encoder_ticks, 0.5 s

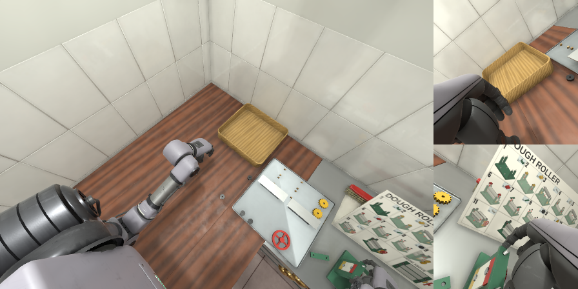R joints 0 25 88 13 -52 16, 480 -463 134, 0 -3 -100, 97 -24 1, 55, tips 15 -1 124, 25 93 125, 5 45 62, -12 42 56, -28 40 50. L joints -15 6 125 4 -73 4, 390 290 217, 0 0 -100, -100 0 0, 32, tips 15 -24 124, 23 -70 126, 5 -70 125, -11 -40 66, -27 -38 59. Torso joints 746. Base. Head 43 63. Camera 206 43 939, 33 31 -89, 68 -73 0
2043,2331,3049,2199,1458,2235,55,15,-1,124,25,93,125,5,45,62,-12,42,56,-28,40,50,1881,2115,3475,2093,1213,2088,32,15,-24,124,23,-70,126,5,-70,125,-11,-40,66,-27,-38,59,746,0,0,2048,2539,2764

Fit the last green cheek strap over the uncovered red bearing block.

2043,2332,3050,2199,1457,2235,63,15,-6,124,25,98,125,5,45,70,-12,41,61,-27,37,57,1881,2115,3475,2093,1213,2088,31,15,-23,124,23,-71,125,5,-71,125,-12,-40,65,-27,-38,59,746,0,0,2048,2539,2764
